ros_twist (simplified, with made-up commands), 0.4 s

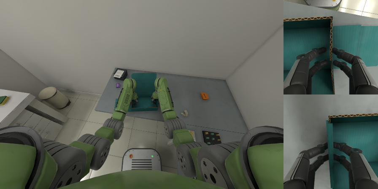R 550 -136 40, 0 0 -100, -2 100 0, 3, tips 18 -9 143, 18 10 143, -18 11 142, -18 -8 143. L 546 85 36, 0 0 -100, 3 100 0, 13, tips 18 9 145, 18 -20 147, -18 -14 142, -18 14 142. Base. Head 0 55. Camera 106 0 795, 57 0 -82, 0 -100 0

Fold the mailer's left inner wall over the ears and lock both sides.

right_twist: {linear: {x: 0.000, y: 0.000, z: 0.000}, angular: {x: 0.00, y: 0.00, z: 0.00}}
right_gripper: {position: 0.000}
right_thumb: {thumb_x: 0.000, thumb_y: 0.005, thumb_z: -0.005}
right_index: {index_x: 0.000, index_y: -0.001, index_z: -0.003}
right_middle: {middle_x: 0.000, middle_y: -0.002, middle_z: -0.003}
right_ring: {ring_x: 0.000, ring_y: 0.002, ring_z: -0.002}
left_twist: {linear: {x: 0.000, y: 0.019, z: 0.119}, angular: {x: 0.00, y: 0.00, z: 0.12}}
left_gripper: {position: 0.074}
left_thumb: {thumb_x: 0.000, thumb_y: 0.066, thumb_z: 0.003}
left_index: {index_x: 0.000, index_y: -0.056, index_z: 0.000}
left_middle: {middle_x: 0.000, middle_y: -0.070, middle_z: 0.006}
left_ring: {ring_x: 0.000, ring_y: 0.070, ring_z: 0.007}
cmd_vel: {linear: {x: 0.000, y: 0.000}, angular: {z: 0.000}}
head: {pan: 0.00, tilt: 0.00}
